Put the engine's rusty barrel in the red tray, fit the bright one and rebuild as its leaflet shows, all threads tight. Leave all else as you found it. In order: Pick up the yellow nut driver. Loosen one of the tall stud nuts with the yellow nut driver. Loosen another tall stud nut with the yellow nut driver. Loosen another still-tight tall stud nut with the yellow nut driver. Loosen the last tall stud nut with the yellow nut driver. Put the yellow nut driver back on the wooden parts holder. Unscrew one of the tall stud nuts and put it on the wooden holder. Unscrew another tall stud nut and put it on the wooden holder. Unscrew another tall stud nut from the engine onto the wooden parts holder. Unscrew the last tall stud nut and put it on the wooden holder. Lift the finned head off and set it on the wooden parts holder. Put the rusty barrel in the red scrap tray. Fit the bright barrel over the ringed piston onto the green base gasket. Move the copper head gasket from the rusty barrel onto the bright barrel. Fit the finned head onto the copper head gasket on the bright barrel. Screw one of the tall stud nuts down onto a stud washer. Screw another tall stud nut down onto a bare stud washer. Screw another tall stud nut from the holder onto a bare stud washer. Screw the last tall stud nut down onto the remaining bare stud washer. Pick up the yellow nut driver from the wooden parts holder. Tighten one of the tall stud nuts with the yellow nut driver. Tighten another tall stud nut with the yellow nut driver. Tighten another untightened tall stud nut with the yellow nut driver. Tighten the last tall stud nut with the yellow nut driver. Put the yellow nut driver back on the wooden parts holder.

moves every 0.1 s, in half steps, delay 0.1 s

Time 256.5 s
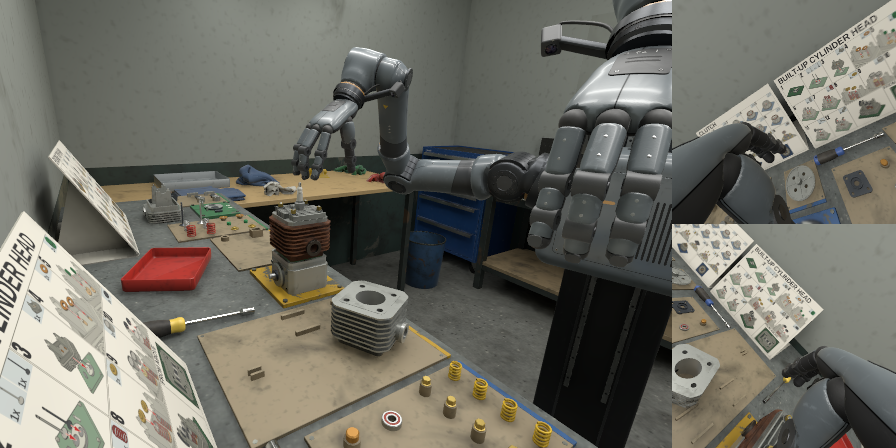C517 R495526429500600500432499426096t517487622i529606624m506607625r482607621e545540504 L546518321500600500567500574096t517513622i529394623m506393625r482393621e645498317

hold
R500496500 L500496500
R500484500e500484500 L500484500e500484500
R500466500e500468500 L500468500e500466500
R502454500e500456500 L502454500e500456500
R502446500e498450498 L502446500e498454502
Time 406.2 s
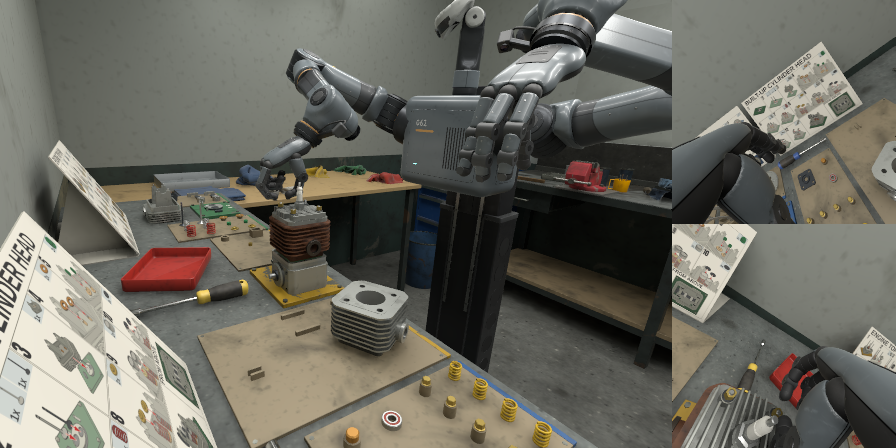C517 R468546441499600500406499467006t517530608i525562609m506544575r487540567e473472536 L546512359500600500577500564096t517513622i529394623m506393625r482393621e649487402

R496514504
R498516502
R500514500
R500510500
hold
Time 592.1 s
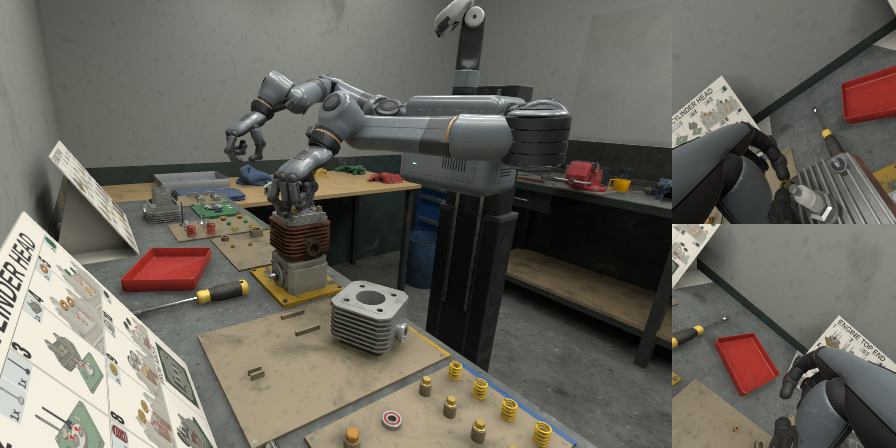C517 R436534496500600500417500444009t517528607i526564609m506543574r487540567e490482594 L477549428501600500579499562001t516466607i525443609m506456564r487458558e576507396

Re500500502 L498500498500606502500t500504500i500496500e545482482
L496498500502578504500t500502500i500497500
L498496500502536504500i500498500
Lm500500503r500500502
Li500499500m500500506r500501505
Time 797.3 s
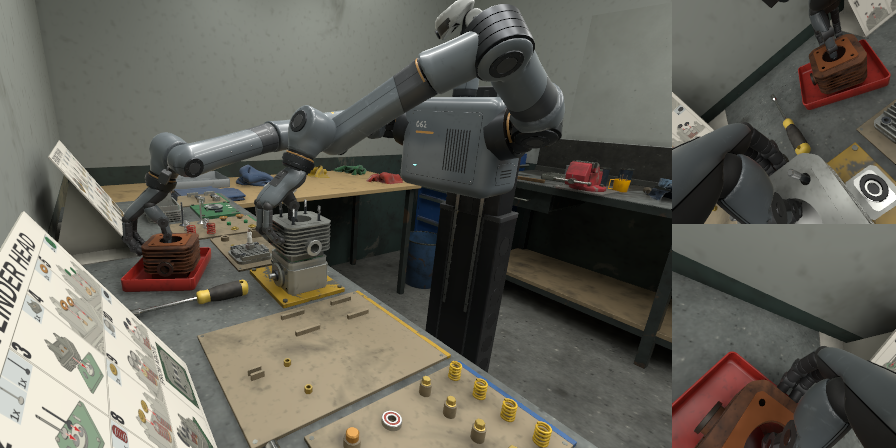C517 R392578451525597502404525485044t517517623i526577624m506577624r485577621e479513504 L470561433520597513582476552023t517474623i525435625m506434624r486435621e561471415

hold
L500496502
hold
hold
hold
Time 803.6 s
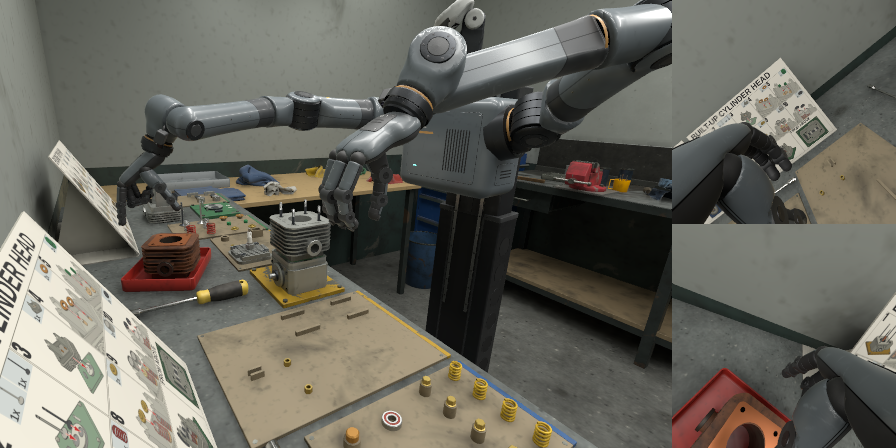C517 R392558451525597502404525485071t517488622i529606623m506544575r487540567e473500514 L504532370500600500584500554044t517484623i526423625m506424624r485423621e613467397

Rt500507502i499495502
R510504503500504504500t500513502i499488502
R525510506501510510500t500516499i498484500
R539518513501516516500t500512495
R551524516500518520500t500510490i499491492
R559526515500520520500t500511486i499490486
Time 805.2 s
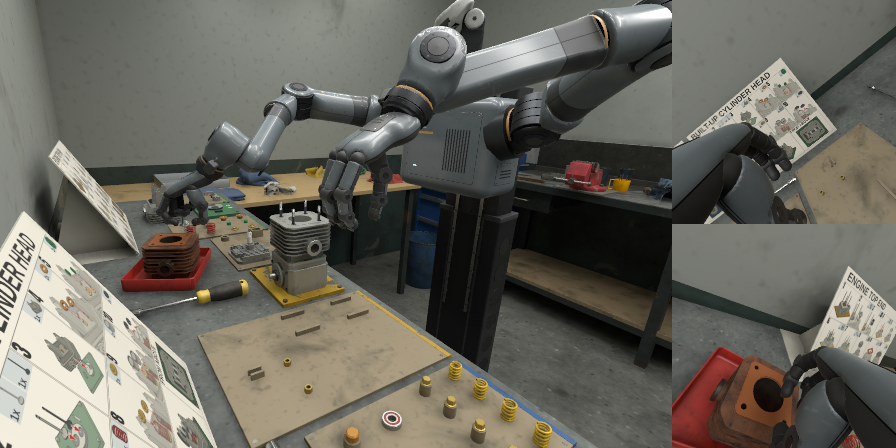C517 R410567455500600500400500509014t517524608i526565609m506544575r487541567e467494536 L504532370500600500584500554044t517484623i526423625m506424624r485423621e613467397

Rt501509497i500492496m500500499r500500499
Rt500503500i500499500m500499500r500499500
Rt501504498i500495498m500500499r500500499
Rt499498501i500504502m500500501r500500501
hold
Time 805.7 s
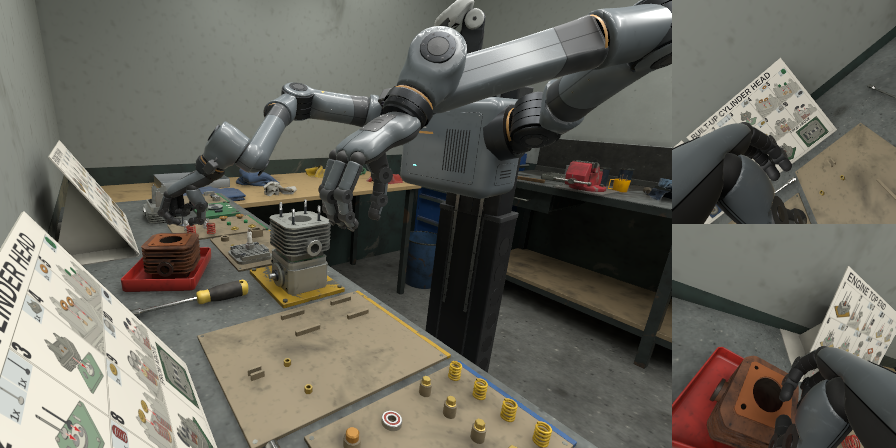C517 R410567455500600500400500509005t518531606i525560607m506544574r487540566e467494536 L504532370500600500584500554044t517484623i526423625m506424624r485423621e613467397

hold
R502510498
R502520496500496500500e499506492
R500524496e501502494
R500522498e500508494
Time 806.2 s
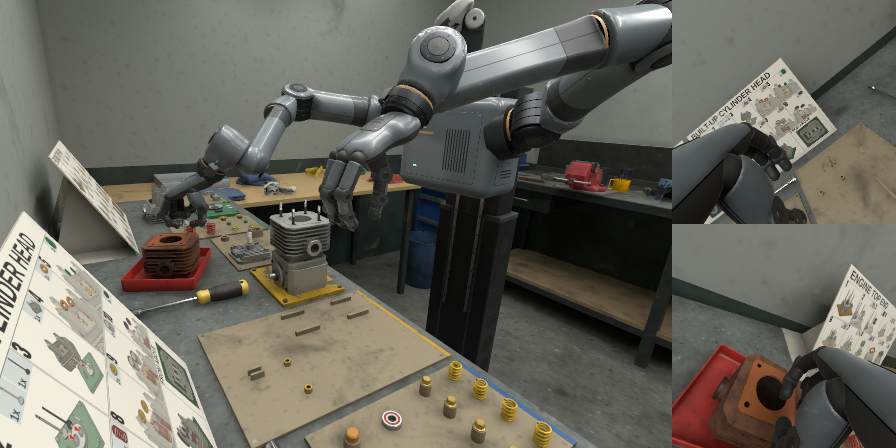C517 R410569454500600500400500507009t517529607i526564609m506544575r487540567e467495535 L504532370500600500584500554044t517484623i526423625m506424624r485423621e613467397

R502520500e500508498
R500516500
R500508500
R500502500
hold
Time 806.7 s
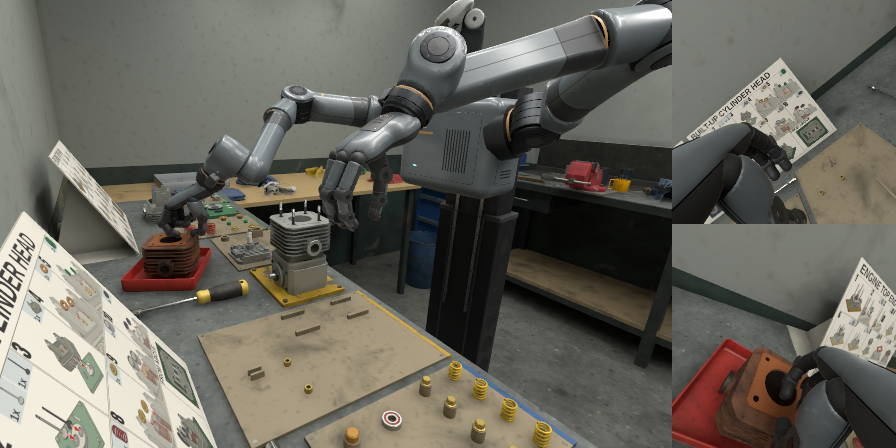C517 R410574454500600500400500507009t517529607i526564609m506544575r487540567e467496534 L504532370500600500584500554044t517484623i526423625m506424624r485423621e613467397

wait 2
R500504500
R500508500
R500510500
R500510500
R500510500
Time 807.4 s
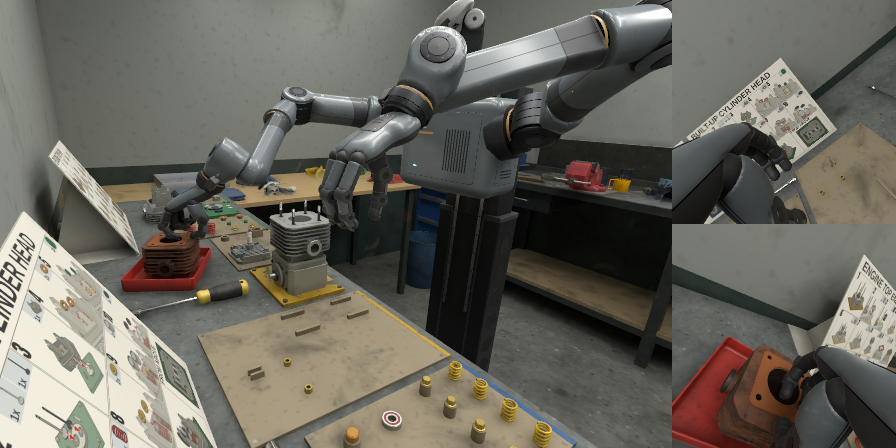C517 R410575454500600500400500507009t517529607i526564609m506544575r487540567e467497533 L504532370500600500584500554044t517484623i526423625m506424624r485423621e613467397

R502508500
R500498500
R500498500t500499501
hold
hold
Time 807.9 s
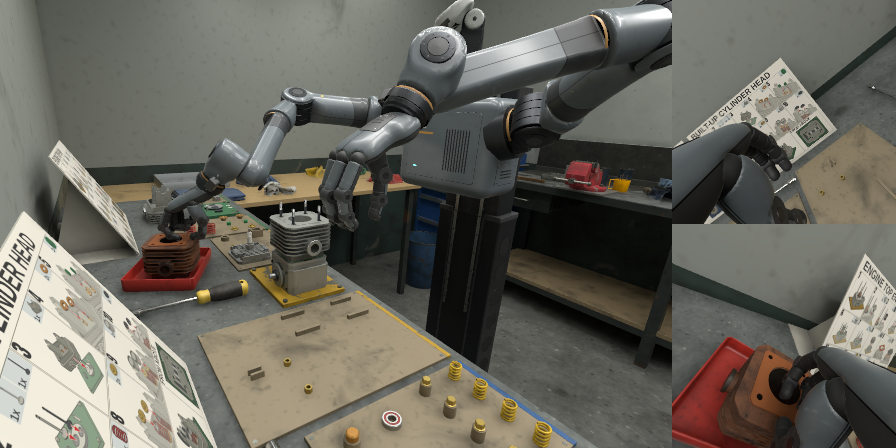C517 R410575454500600500400500507009t517529607i526564609m506544575r487540567e467498533 L504532370501600500584500554044t517484623i526423625m506424624r485423621e613467397

hold
hold
Rt500505500i499495500
hold
Ri499495500
Ri499495500
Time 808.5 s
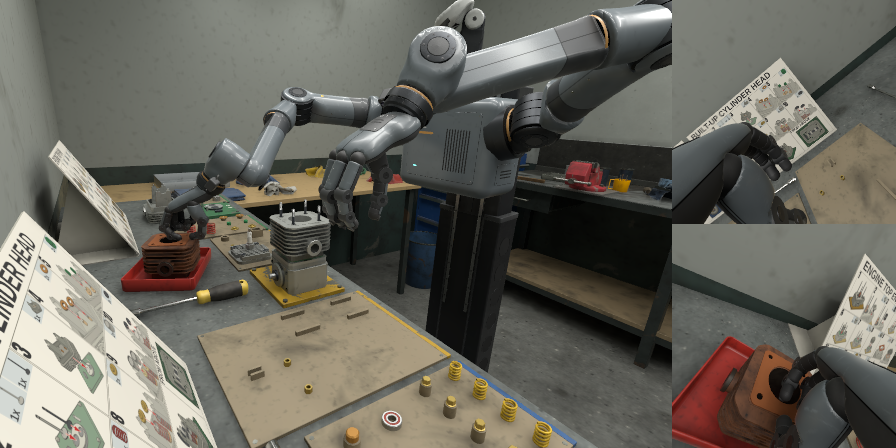C517 R410575454500600500400500507003t517532607i525560609m506544575r487540567e467498533 L504532370500600500584500554044t517484623i526423625m506424624r485423621e613467397

Rt500501500i499495500
Rt500496500i499495500
Rt501500499i500498498m500500499r500500499
Rt501504498i500496496m500500497r500500497
R504502502t501507497i499494495
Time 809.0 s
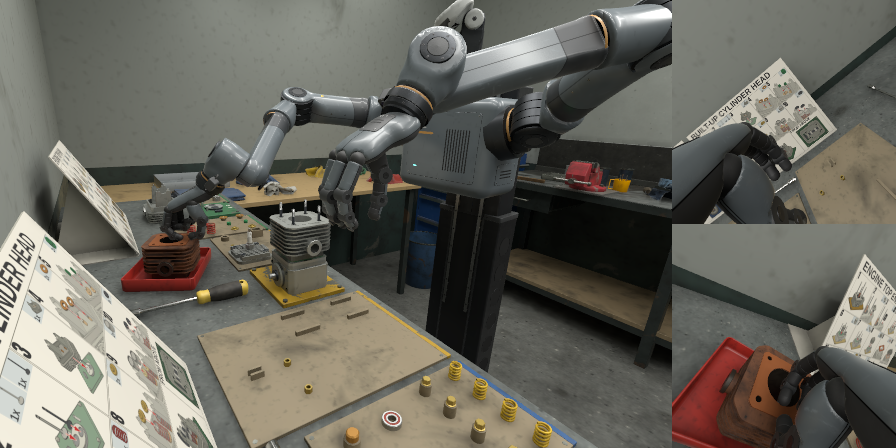C517 R410575454500600500400500507002t517532607i525557609m506544575r487540566e467498533 L504532370501600500584500554044t517484623i526423625m506424624r485423621e613467397

R502502502m500500497r500500497
Rt501507498i499492496m500500497r500500497
R502504500m500500497r500500497
Rm500500497r500500497
Rm500500497r500500497
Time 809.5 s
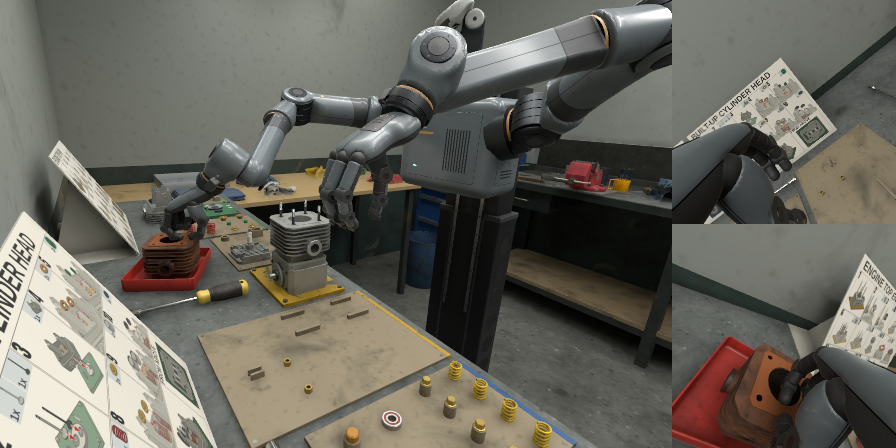C517 R410575454500600500400500507001t517533607i525557609m506544570r487540561e467498533 L504532370500600500584500554044t517484623i526423625m506424624r485423621e613467397

R500504500
Rm500500497r500501497
hold
Rm500500497
Rm500501498r500501499
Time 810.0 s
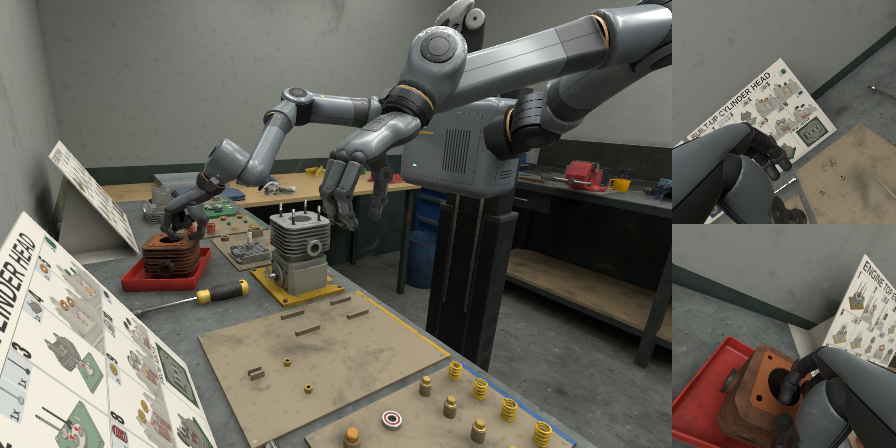C517 R410575454500600500400500507001t517533607i525557609m506544565r487541557e467498533 L504532370500600500584500554044t517484623i526423625m506424624r485423621e613467397

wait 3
R500500500
R500498500
R500494500t501506497r500501500
R502490502t501503499i500495498
R502482502
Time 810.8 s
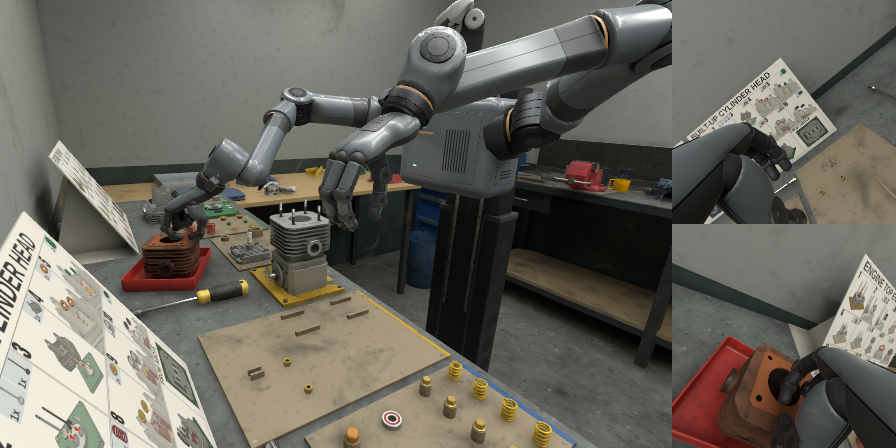C517 R410575454500600500400500507002t517533607i525557609m506545564r486543556e467497534 L504532370501600500584500554044t517484623i526423625m506424624r485423621e613467397

R500476500t501503498i500495497
R500478500t501503499i500497498m500500501r500499501
R500482500
R500490500m500500502r500499501
R500496500r500500501
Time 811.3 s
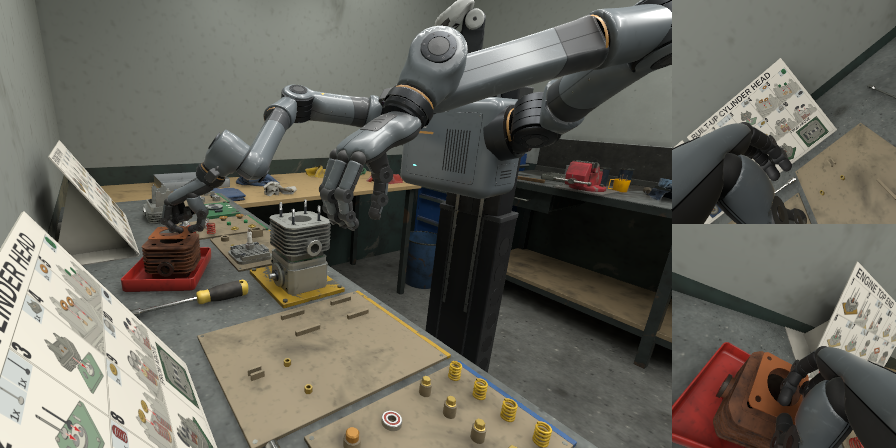C517 R410570454500600500400500507001t517533607i525556609m506545564r487542557e467495535 L504532370500600500584500554044t517484623i526423625m506424624r485423621e613467397

hold
hold
R510484499500496500500
R522464498500492502500
R538440497498488504500
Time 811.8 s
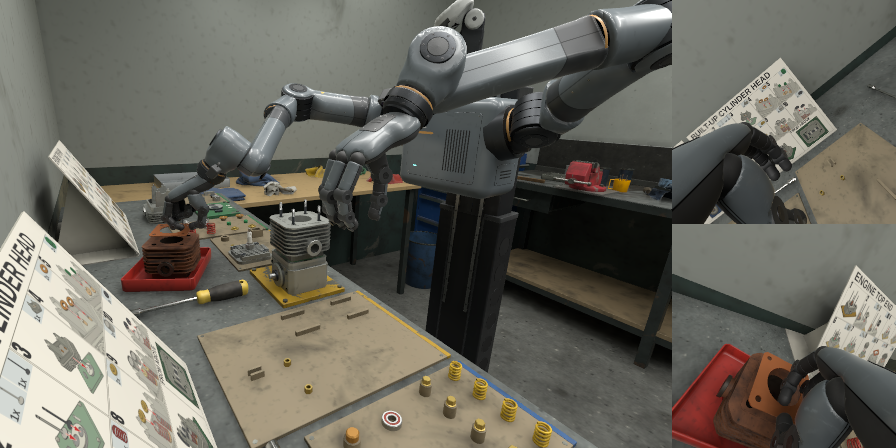C517 R412566453499600500400499504001t517533607i525556609m506545566r487542558e467493537 L504532370501600500584500554044t517484623i526423625m506424624r485423621e613467397

R552422496498484504500e505456536
R566412493496480504500i500496498e509448537
R577416490496478502500t501504498i500496497m500500499
R588432491498480502500i500495497r500500499
R597450488498482502500t501505498i500494497m500500498
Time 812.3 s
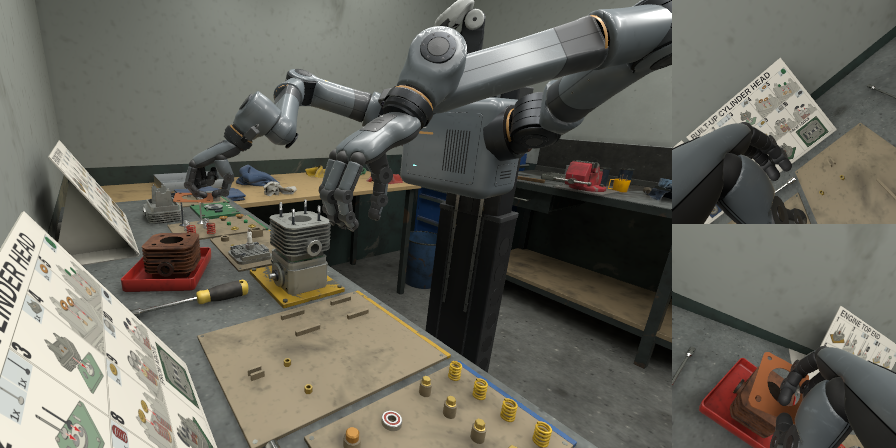C517 R428547451496600496401495488001t517533607i525556609m506545565r487542558e469484545 L504532370501600500584500554044t517484623i526423625m506424624r485423621e613467397

R603470487498484502500t501506497i500494496
R605484487498486502500t501507497i500493496
R607494487498488502500r500501499e503488490
R609500485500488502500t501508497i499492496e502486482
R607500485500488502500e504488472
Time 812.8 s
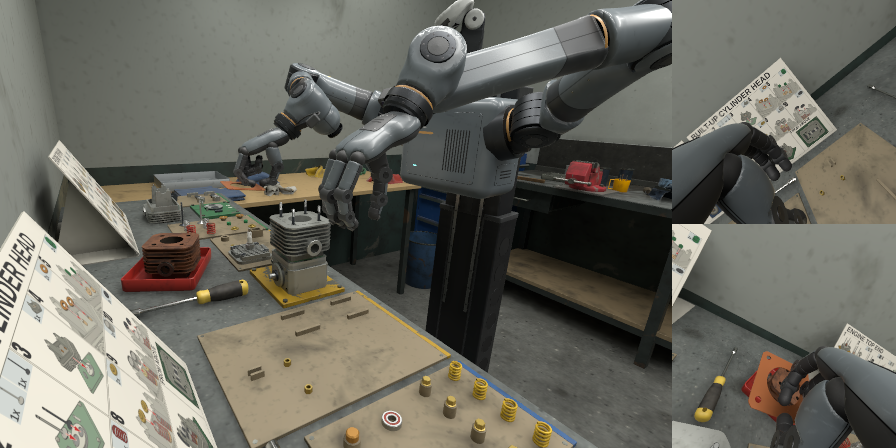C517 R459541447493600494404491473001t517533607i525556609m506545564r486543557e470479546 L504532370500600500584500554044t517484623i526423625m506424624r485423621e613467397

R605500485498488502500e503492470
R599502488498488502500t502505498i500495497e503494466
R586504491500490502500t502503499i500497498m500500501r500499501e503494464
R554514494500494500500t501503499e502502472
R524524496m500500502r500499502e499510484
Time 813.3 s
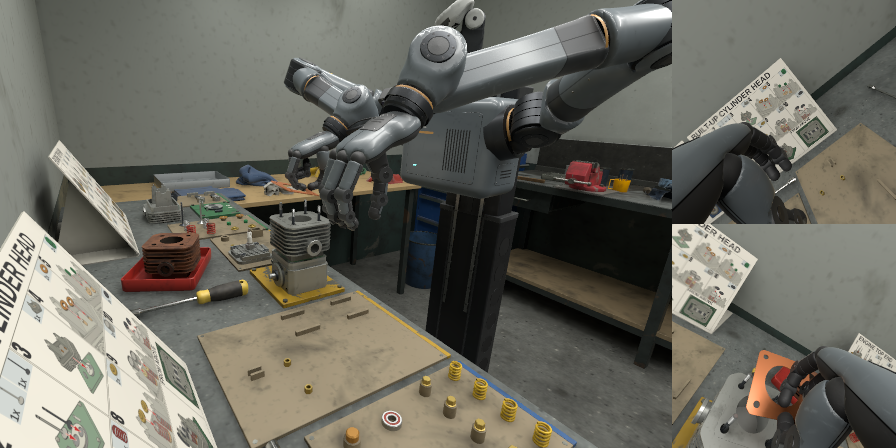C517 R482541444491599492407489465000t517534607i525554609m506545564r486543557e471477539 L504532370500600500584500554044t517484623i526423625m506424624r485423621e613467397

R506520500e498508494
hold
hold
hold
R502500500500502496500
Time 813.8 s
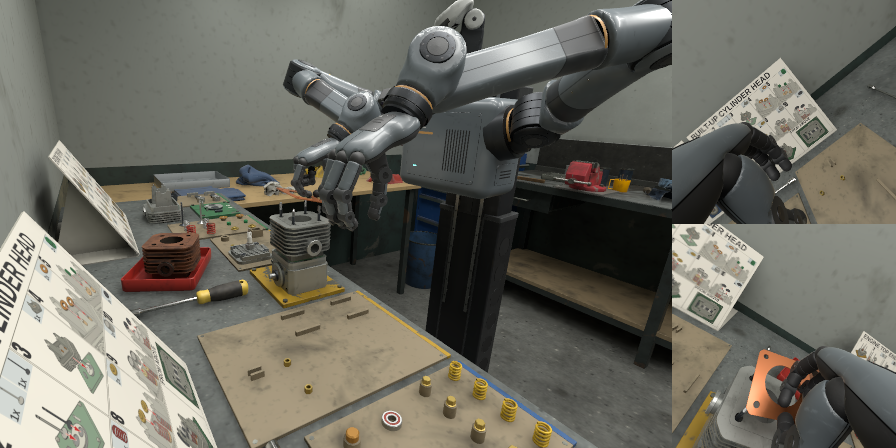C517 R484545444492599492407490465000t517534608i525554609m506545566r487542558e471478536 L504532370500600500584500554044t517484623i526423625m506424624r485423621e613467397

R500502500499506492500
R500504500501506492500
R500504500501506492500
R502502500501508492500
R502502500501508492500
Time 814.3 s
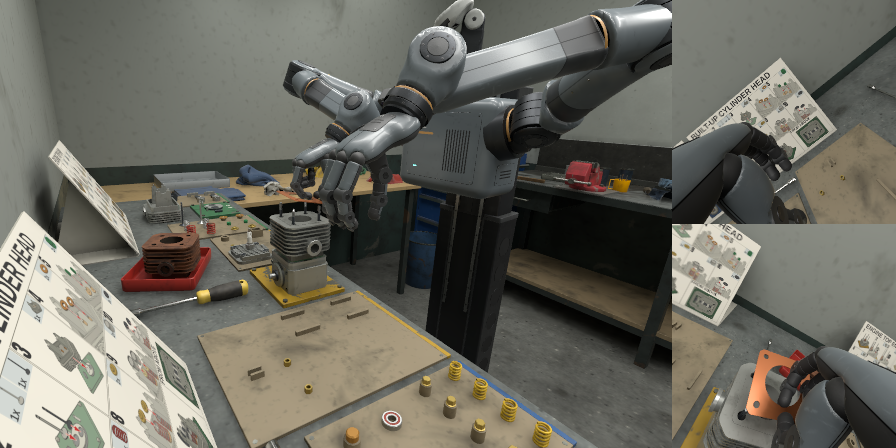C517 R484546444499600493405497470000t516534608i525554609m506545566r487542558e471479536 L504532370500600500584500554044t517484623i526423625m506424624r485423621e613467397

R502504500501506492500
R500504500501506490500
R500502500501506490500
R500502500501506492500
hold
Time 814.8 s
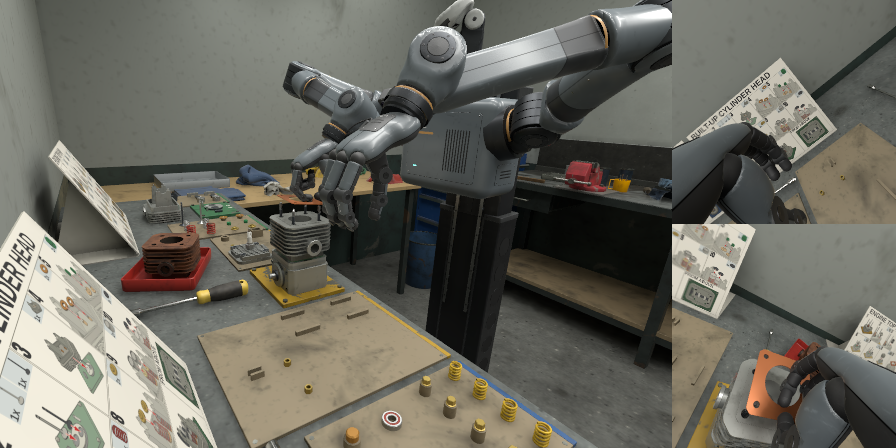C517 R485547444507600494403506476000t516534608i525554609m506545566r487542558e470480536 L504532370500600500584500554044t517484623i526423625m506424624r485423621e613467397

R500500500500502500500
hold
hold
R500502500
R498506500
R498508500
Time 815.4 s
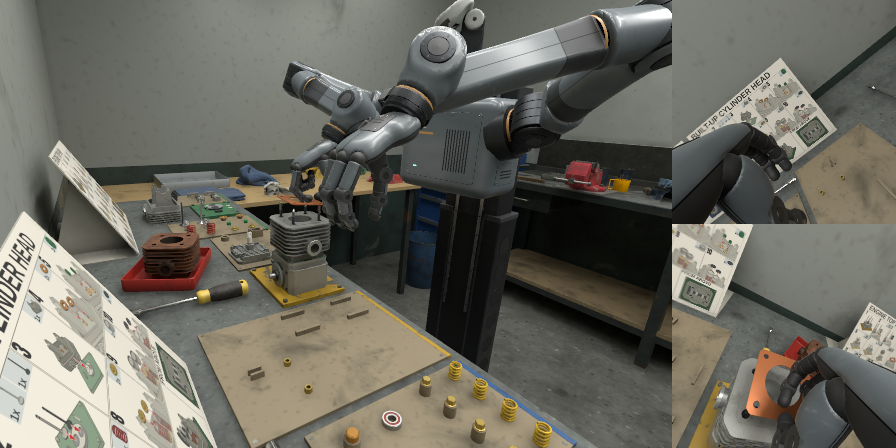C517 R485547444507600494403506477000t516534608i525554609m506545566r487542558e470480535 L504532370500600500584500554044t517484623i526423625m506424624r485423621e613467397

R498506500
hold
R502500500
R504500502
hold
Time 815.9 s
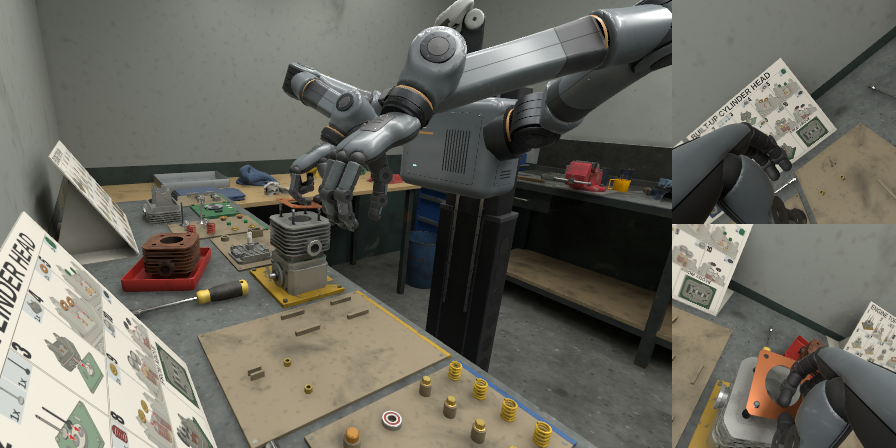C517 R484548443507600494403506477000t517534608i525554609m506545566r487542558e470480535 L504532370500600500584500554044t517484623i526423625m506424624r485423621e613467397

R500502504
hold
R498502502
R498502500
R500502500
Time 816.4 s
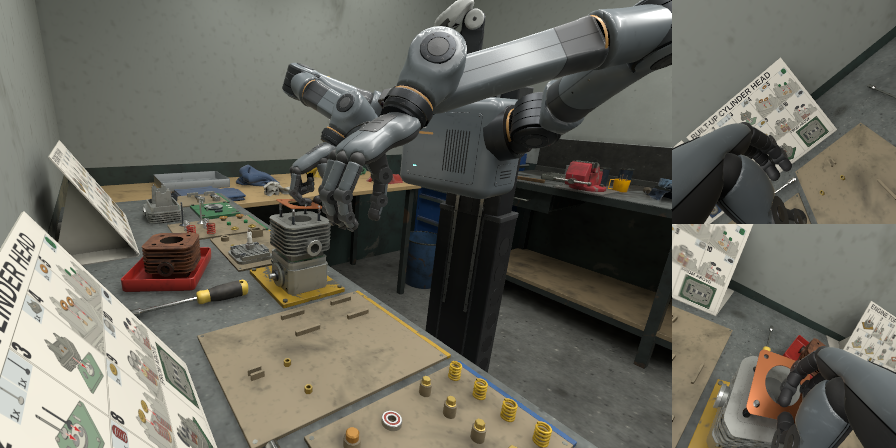C517 R484549444507600494403506477000t517534607i525554609m506545566r487542558e470481535 L504532370500600500584500554044t517484623i526423625m506424624r485423621e613467397

hold
R502500500
R502502500
hold
hold
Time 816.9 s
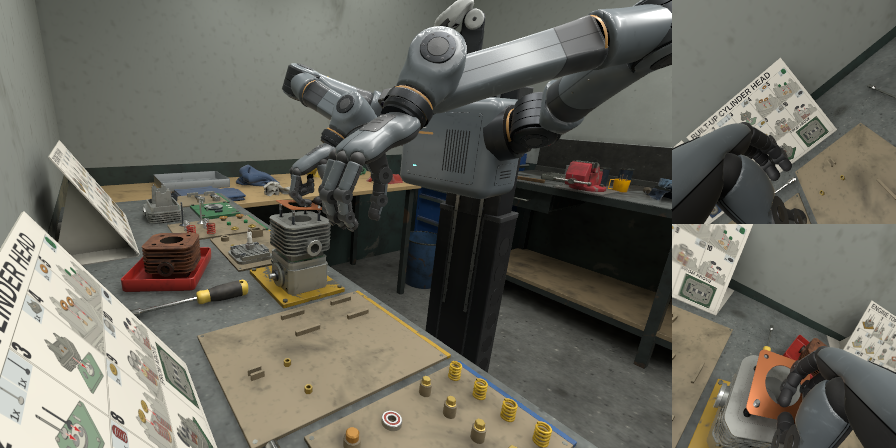C517 R484549444507600494403506477000t517534607i525554609m506545566r487542558e470481535 L504532370500600500584500554044t517484623i526423625m506424624r485423621e613467397

hold
R500502500500498496500
R500502498501498494500
R498502500503500494500
R500502500504500496500
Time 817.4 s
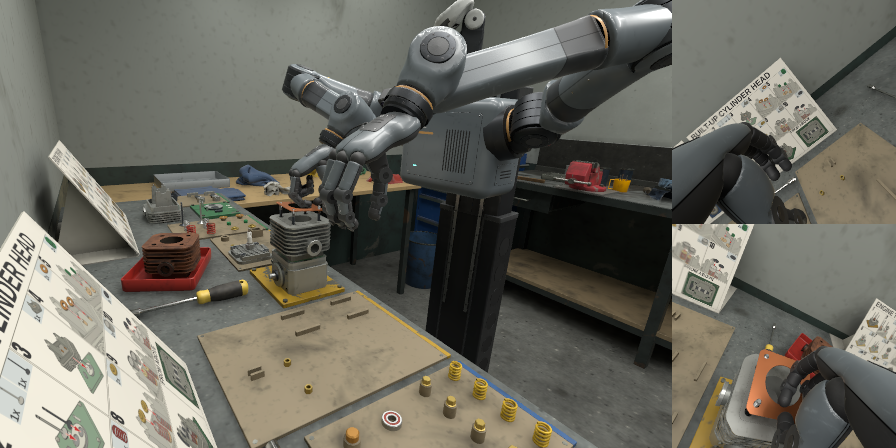C517 R484550443511599495403509476000t517534608i525554609m506545566r487542558e470481535 L504532370500600500584500554044t517484623i526423625m506424624r485423621e613467397

R498500500504500496500
R498500500504500496500
R498500500503500494500
R500500500503500494500
R500498500504500496500
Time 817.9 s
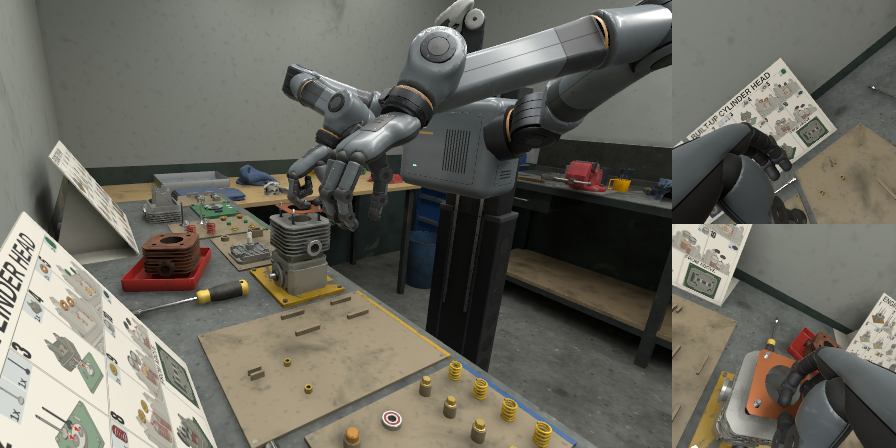C517 R484550443516599498404515476000t517534607i525554609m506545566r487542558e470482535 L504532370500600500584500554044t517484623i526423625m506424624r485423621e613467397

R502500500504500496500
hold
hold
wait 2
R500504500e502494498
R500508500
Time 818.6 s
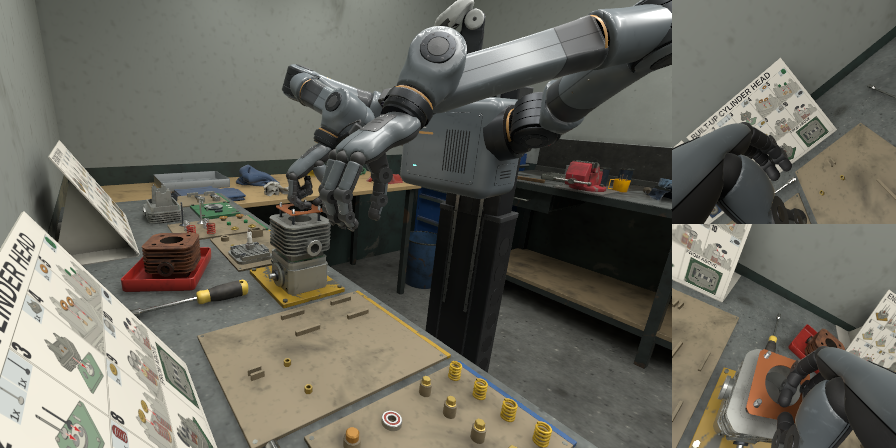C517 R484550443518598500404517477000t517534608i525554609m506545566r487542558e470481535 L504532370500600500584500554044t517484623i526423625m506424624r485423621e613467397

R500508500
R500508502
R500508502
R500508500
R500508500
